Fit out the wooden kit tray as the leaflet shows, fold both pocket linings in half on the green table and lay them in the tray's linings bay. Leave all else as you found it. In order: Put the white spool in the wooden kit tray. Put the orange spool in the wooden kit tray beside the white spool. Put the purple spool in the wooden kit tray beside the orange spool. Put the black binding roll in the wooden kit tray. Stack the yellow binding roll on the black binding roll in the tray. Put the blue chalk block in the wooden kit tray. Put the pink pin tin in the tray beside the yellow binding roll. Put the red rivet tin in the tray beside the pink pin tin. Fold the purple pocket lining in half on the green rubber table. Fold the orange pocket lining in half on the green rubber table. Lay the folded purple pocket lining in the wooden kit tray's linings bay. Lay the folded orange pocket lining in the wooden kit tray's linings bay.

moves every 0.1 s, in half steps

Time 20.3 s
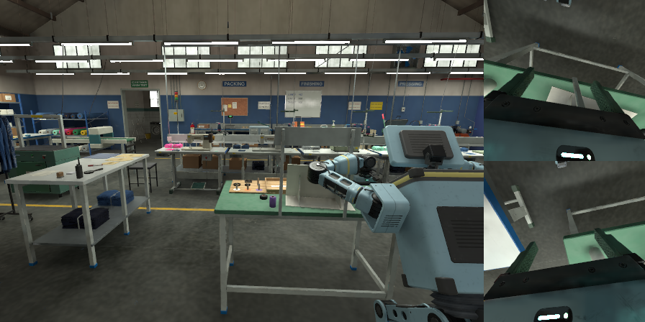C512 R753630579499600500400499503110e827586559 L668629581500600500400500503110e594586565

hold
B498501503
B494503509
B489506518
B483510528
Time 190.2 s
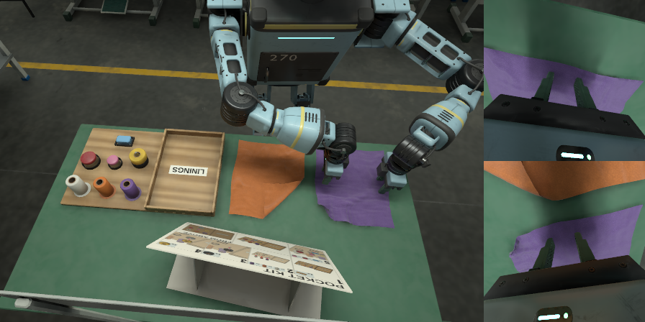C558 R573725373500600500513500599040e500655392 L623730367500600500486500401040e676659420

R500534500
R501528499
R500522497
R500514500
hold
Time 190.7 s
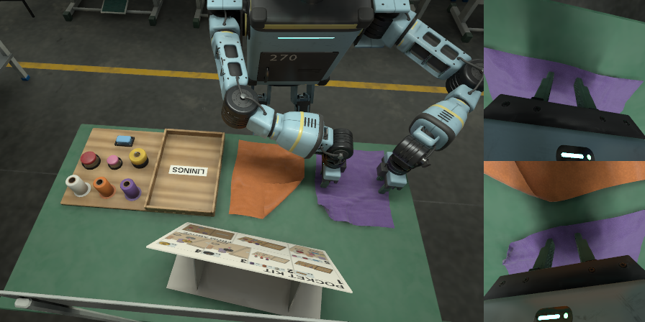C558 R573731373500600500513500599040e501659393 L623730367500600500486500401040e676659420

R500504500
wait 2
R500506500 L499506501503500500500
R500506500500500500490 L499508501503500500490
R500506500500500500490 L500508500500500500490
R499506499500500500490 L500508503500500500490
R500506497500500500490 L500508503501500501490
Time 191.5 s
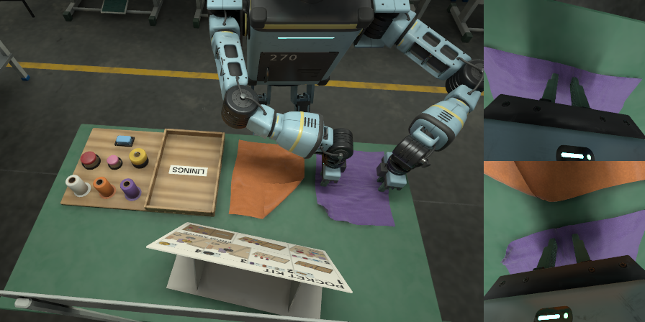C558 R573731374500600500513500599027e501659393 L623730367500600500486500401023e676659420

R500506497500500500490 L501508501503500500490
R500506500500500500490 L501508501501500499490
R500506500500500500491e504494498 L501508501500500500493
R499506499499500501494e504494498 L501508501501500501495
hold
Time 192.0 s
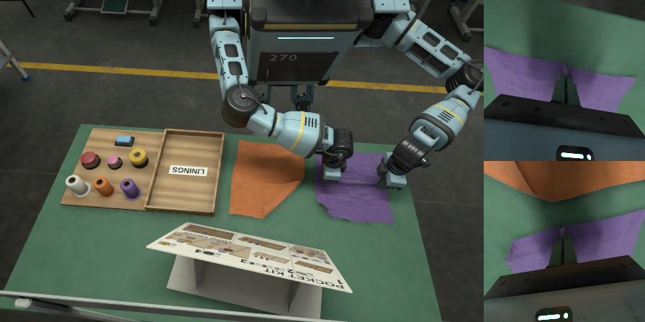C558 R573731373500600500513500599002e502658393 L623730367500600501486500401003e676659420

L501508501501500499495
hold
hold
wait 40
R500496497 L500496500
R498482493 L500482497
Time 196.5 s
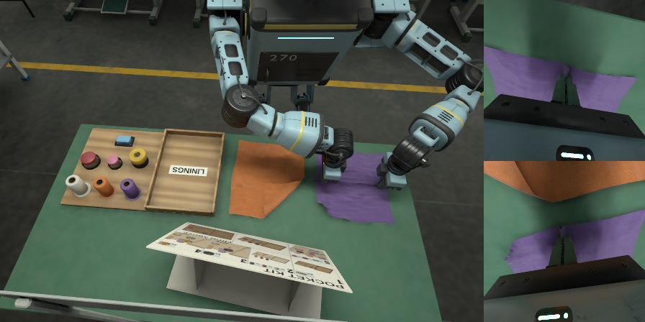C558 R573730373500600500513500599002e501657393 L623730367500600501486501401002e676659419

R498454487 L499454489
R498432485 L499432483
R497414479 L497416479
R497408473e498448496 L496408472
R497406465503500500500e501446499 L495406463
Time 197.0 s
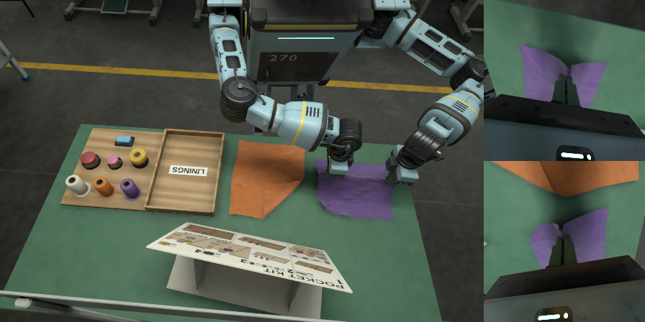C558 R572712368500600499513501599002e500648392 L623711362500600501486501401002e675652417

R495412458e507452501 L495412458
R495422458 L495422455
R495434461 L495434458
R496454472 L497454470
R498472482 L499472483
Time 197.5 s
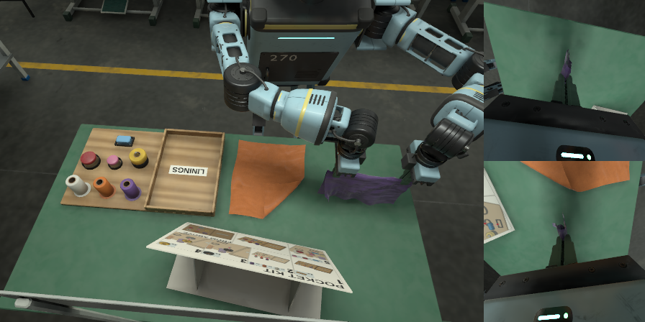C558 R571693358500600501513499599002e503638392 L621692352500600501486501401002e668644410

R500488492 L500488492
hold
hold
R500502500
R500512506 L500512506e506498505
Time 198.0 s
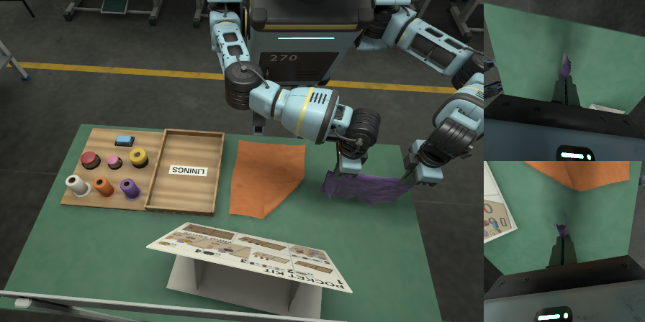C558 R571690357500600501513499599002e504637392 L621690350500600501486501401002e668644410

R502528513 L502528515
R503546530 L504546531
R505558545 L507558546
R507560561e484524497 L507560561
R509558570 L508556569
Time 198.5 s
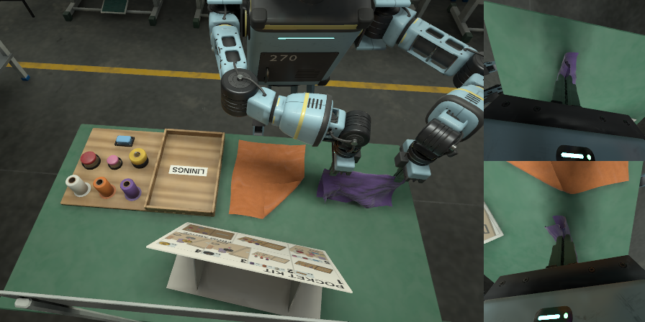C558 R572703366500600500513500599002e500643391 L622702360501600501486501401002e674648416

R508556572 L510556573
R508556572 L511556572
R508556566 L508556566e529512540
R507556561 L507556561
R507556558 L507556558
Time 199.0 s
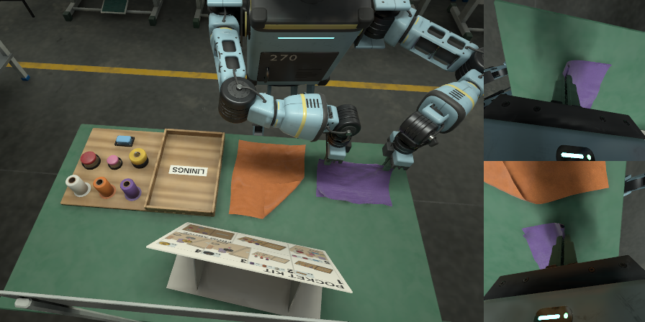C558 R575718385500600500513500599002e499651392 L625717379501600501486501401002e683653427

R506556554 L506554554
R504544541e509520502 L505542539
R504528525 L504530525
R501514511 L502514513
L500504503
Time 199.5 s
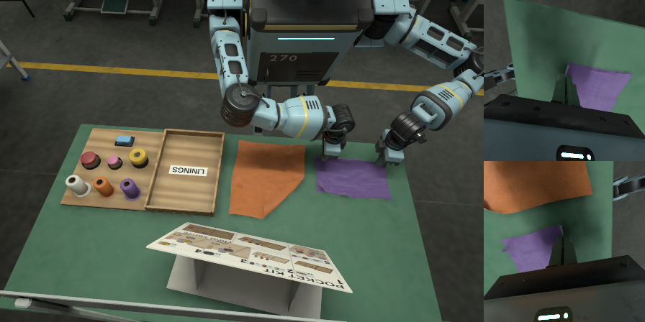C558 R576728394500600500513500599002e501656392 L626727388500600501486501401002e686657432

hold
R500500500
R500500500500500500528 L500500500500500500528
hold
hold
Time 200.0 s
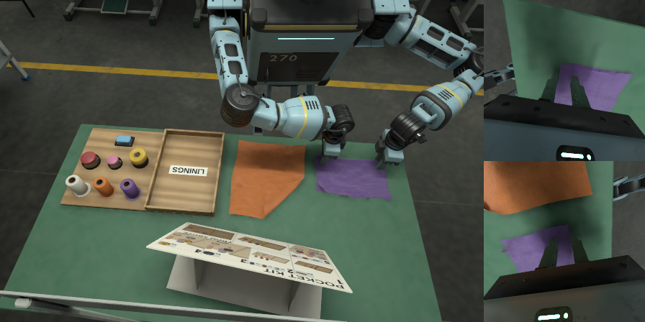C558 R576728394500600500513500599030e501656392 L626727388500600501486501401030e686657432

hold
R501498499 L500498500
R500486500 L500486500
R497470500 L499470499
R489448498 L487448496
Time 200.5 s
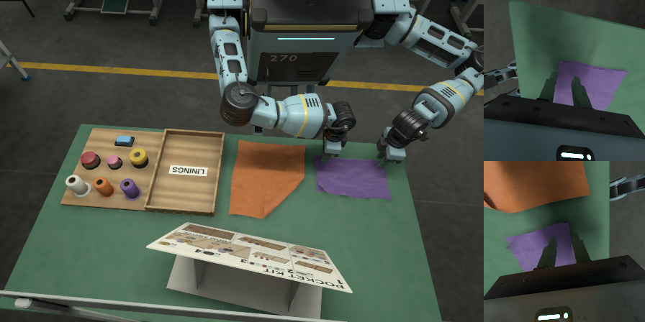C558 R575723394500600500513500599030e500654392 L626722388500600501487501401030e686656432

R473432494500500500510 L470432495500500500510
R446432489 L444434487e474478455
R420448484 L418450483e455484433
R401472478e405474501 L400470477e438496420
R393488476e397482507 L393488476e425506419
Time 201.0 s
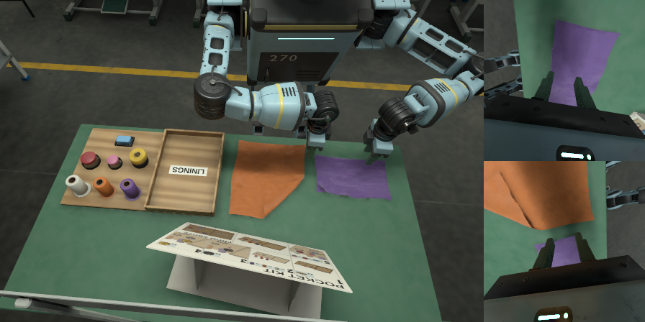C558 R556710390500600500513500599040e483645391 L606709383501600501486501401040e677652419

R391496475e395490515 L390498476e418508424
R390500476e396496522 L388500478499500501500
R390500476500502503500e398496529 L390500476
R390500476e403496536 L390500476
R388500475e400494545 L390500476
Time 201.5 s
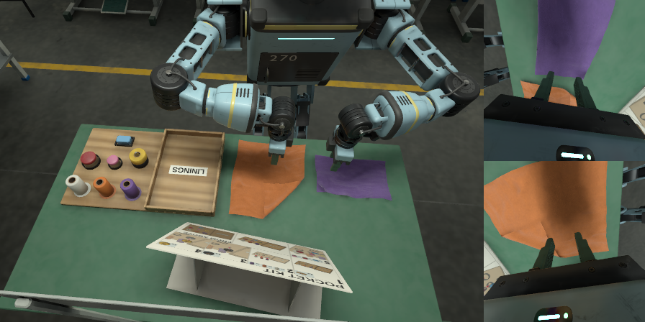C558 R529709384500600500514500599040e455644398 L579709377500600500486501401040e652654400

R390502476500500500500e411496549 L391500477
R397500477e420496550 L398500478
R408500479 L408500479
R434500486 L434500486
R460500491 L460498491
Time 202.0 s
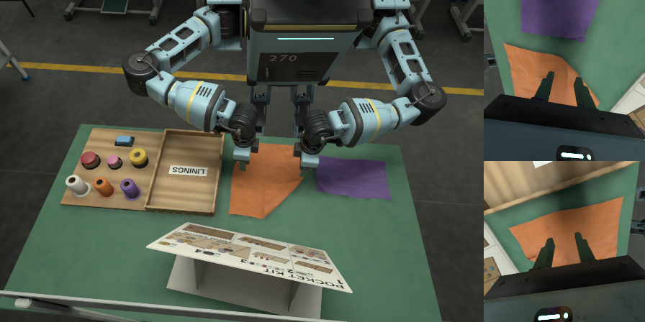C558 R503710379500600500514500599040e435643410 L553709372500600501486501401040e627654393

R483500495 L483500495
hold
hold
hold
hold
R500510500 L487506496500500508460
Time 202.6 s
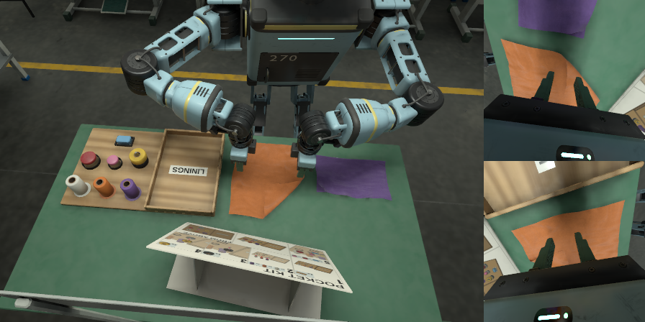C558 R501710379500600500514500599040e434643412 L551709372500600500486500401040e625654392

R500526503 L471512493501500517500
R500548503 L447524490503500527500
R500560503499498499500 L424532486505500537500
R500558503e504522498 L413538483507500544500
R500548503 L413536483505498545500
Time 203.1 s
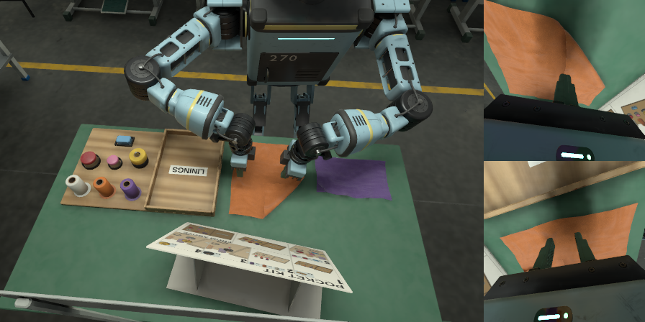C558 R501720379500600500513500599040e434649411 L538715369477597503487500401000e622665394

R500538500 L427534485505498542500
R499534501 L443534489503500535500e489546515
R500528500 L463534493500500521500
R500524500 L481534497
R500512500499498501500 L493530499
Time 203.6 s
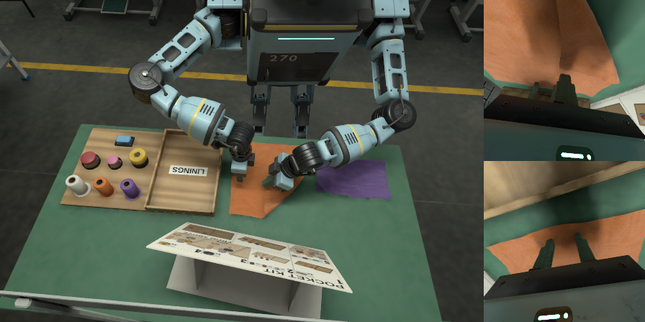C558 R501730380500600500513500599040e435653411 L523724366450587506487499401000e618675397

R500504500 L499526501
R500504500500500500500 L501516499
hold
hold
L500502500
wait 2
R500506500
R500508500 L501504499
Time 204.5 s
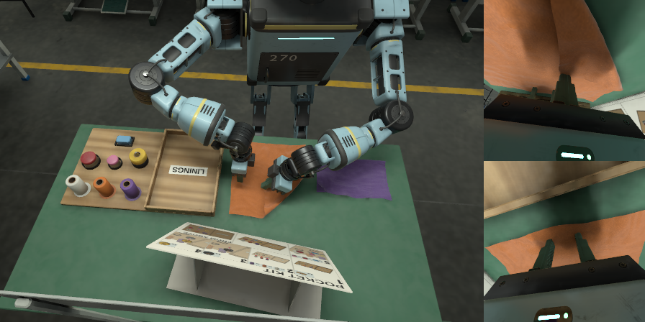C558 R502730380500600500513500599040e435653411 L522729366450586506487499401000e617677398

L509504490
L520504478
L532504464
L540504455
R500508500500500500500 L545504449501500499500
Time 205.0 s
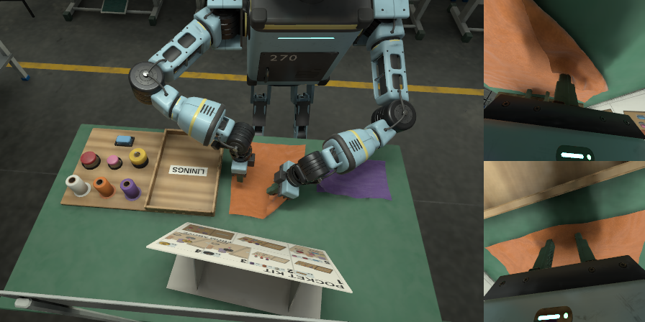C558 R502730380500600500513500599040e435653411 L528729360450586506487499401000e620677398

L548504449
L548506449
L548506449
L547506451
L547506448
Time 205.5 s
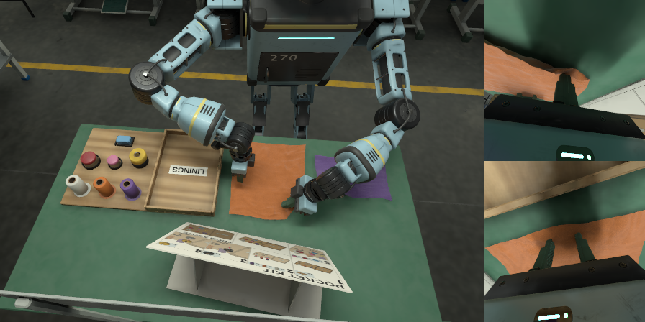C558 R502730380500600500513500599040e435653411 L540729347449586506487500401000e621675398

L547506448
L547506451
L543504455
L539496460
L527470470e501472490
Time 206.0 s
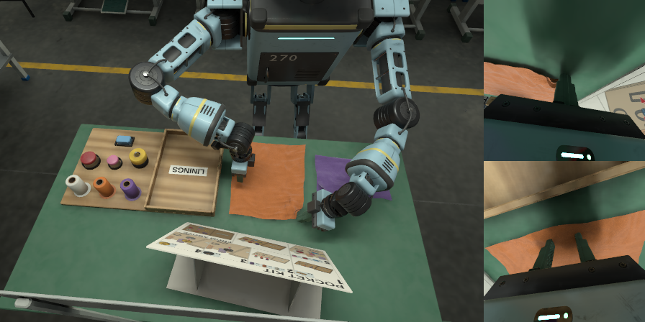C558 R502730380500600500513500599040e435653411 L550729336450586507487500401000e619672396

L513448485499500499540
L507446507498500493500
L504454531499498486500
L499464561497500476500
L496476588498500466500
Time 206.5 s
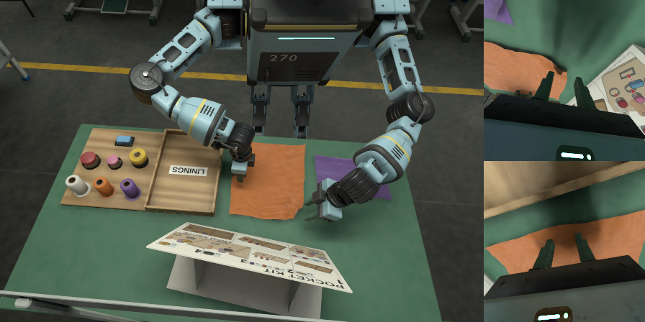C558 R502730380500600500513500599040e435653411 L553716340459591504487499401040e627665395

L494482602498500460500e521466495
L494484605496500459500e502462491
L494484599497500462500e487466491
L495486587497500468500e480472493
L496490564499500475500
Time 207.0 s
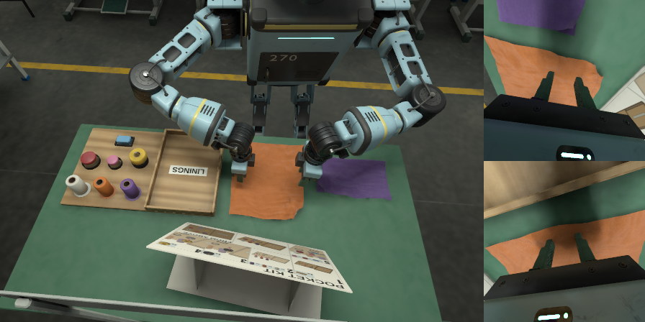C558 R502730380500600500513500599040e436653411 L552711367493600501488500401040e628657393

L496494540501500484500
L497498519501500493500
hold
hold
hold
hold
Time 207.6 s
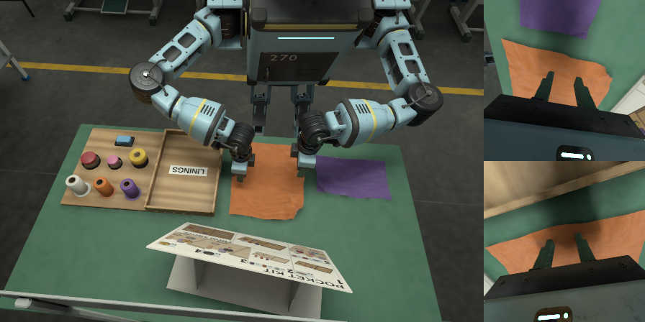C558 R502730380500600500513500599040e436653411 L551711373500600500488500401040e625655393

hold
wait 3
L500512497
L499526499
L499544499500502500500
L499556499
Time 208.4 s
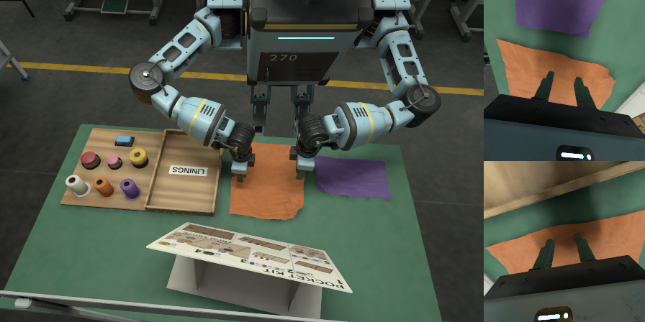C558 R502730380500600500513500599040e436653411 L551714373500600501488500401040e625658393

L499554499
L499544499
L499536499
L499532499
L500528500
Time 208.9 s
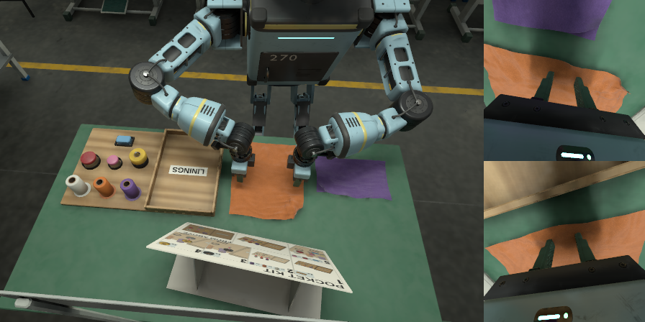C558 R502730380500600500513500599040e436653411 L551728372500600500487500401040e624665394

L500524500
hold
L500506500
L500506500500502500500
hold
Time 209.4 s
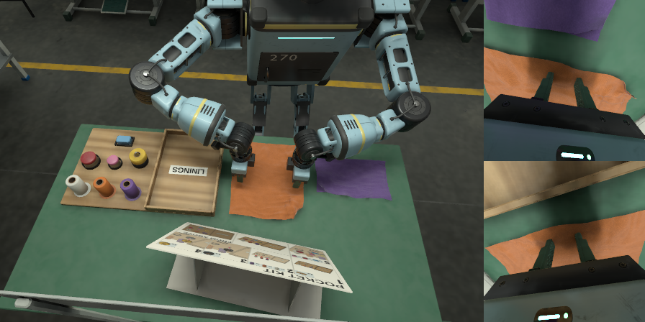C558 R502730380500600500513500599040e436653411 L551730372500600500487500401040e623666395

hold
R500506500500500500500
R500506500500500500490 L501506499500500500490
R500506500500500500490 L501506499500500500490
R500506500500500500490 L501506499500500500490
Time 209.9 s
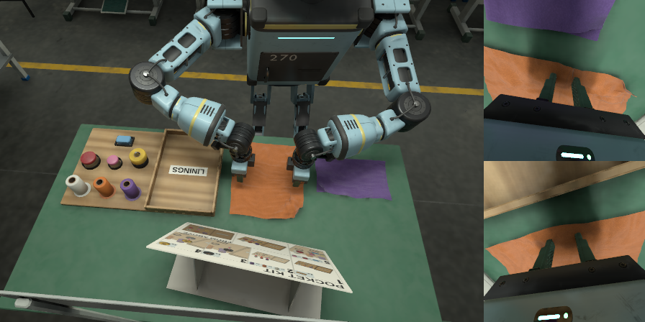C558 R502730380500600500513500599040e436653411 L551730372500600500486500401030e624666395

L501506499500500500490
L501506499500500500490
R500506500500500500490 L500506500500500500490
R500506500500500500490 L500506500500500500490
R500506500500500500490 L501506499500500500494
